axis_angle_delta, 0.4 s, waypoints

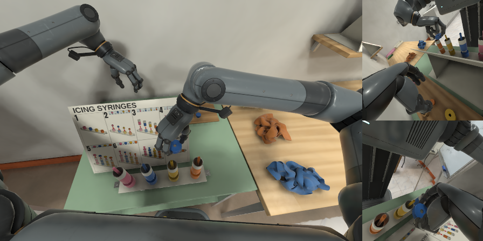R 326 34 218, 0 -1 -100, -64 77 -1, 35, tips 17 21 123, 26 72 125, 6 73 124, -14 42 57. L 574 246 247, -1 0 -100, 21 98 0, 52, tips 16 -13 123, 27 -81 125, 6 -81 125, -13 -40 67. Base. Camera 125 4 605, 61 3 -79, 5 -100 0

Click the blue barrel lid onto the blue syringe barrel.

right position: -5.8 9.9 -0.9; rotation: 0.03 -0.01 -1.00 9.2; gripper: 2.1; thumb: 0.2 1.8 -0.5; index: -0.1 -1.0 -0.1; middle: 0.0 -0.9 -0.2; ring: 0.0 0.0 0.0
left position: 2.3 2.5 -16.0; rotation: 0.06 -0.23 0.97 2.3; gripper: 5.2; thumb: 0.0 0.0 0.0; index: 0.0 -0.1 0.0; middle: 0.0 -0.1 0.0; ring: 0.0 0.0 0.0
base: 0.0 0.0 0.0
